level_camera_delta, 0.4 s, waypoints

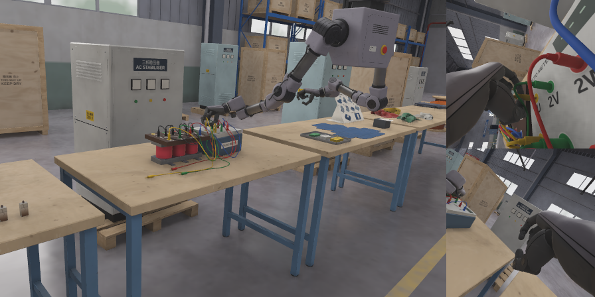R 519 269 2316, -59 80 10, -77 -60 21, 10, tips 15 29 108, 22 64 110, 5 43 75, -11 40 66, -27 38 59. L -75 392 1958, -43 75 -50, 88 24 -40, 1, tips 14 -34 108, 22 -55 110, 5 -45 63, -12 -44 55, -28 -40 51. Base. Camera 552, 2 26 97, 100 -7 0

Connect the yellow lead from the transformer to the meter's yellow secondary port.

R500500500500500500499t500500500i499500500m500500501r500500500l500500500 L503504504509499496499t502491496i499509495m500500500r500500500l500500500 B500500500
